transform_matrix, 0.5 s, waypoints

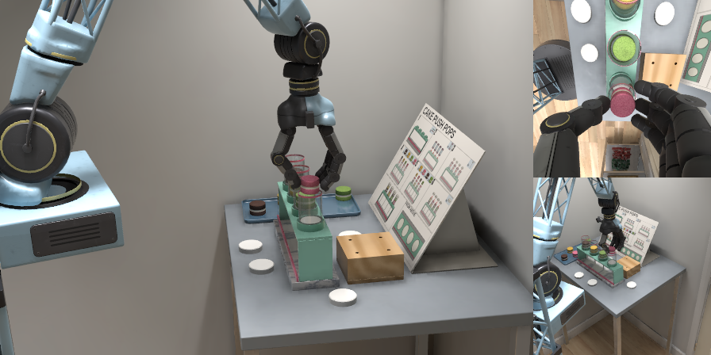R 587 21 229, 3 -1 -100, 96 -27 3, 35, tips 0 -30 176, 30 26 178, 0 29 178, -30 27 178. Base. Camera -34 -1367 761, 34 88 -33, 93 -37 -4
matrix: 0.275 0.961 0.026 0.587 0.962 -0.275 -0.011 0.021 -0.003 0.028 -1.000 0.229; gripper: 0.035; thumb: 0.000 -0.030 0.176; index: 0.030 0.026 0.178; middle: 0.000 0.029 0.178; ring: -0.030 0.027 0.178
base: 0.000 0.000 0.000

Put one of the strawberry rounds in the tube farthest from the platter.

matrix: 0.274 0.961 0.028 0.587 0.962 -0.274 -0.011 0.021 -0.003 0.030 -1.000 0.218; gripper: 0.038; thumb: 0.000 -0.032 0.176; index: 0.030 0.028 0.178; middle: 0.000 0.030 0.178; ring: -0.030 0.028 0.178
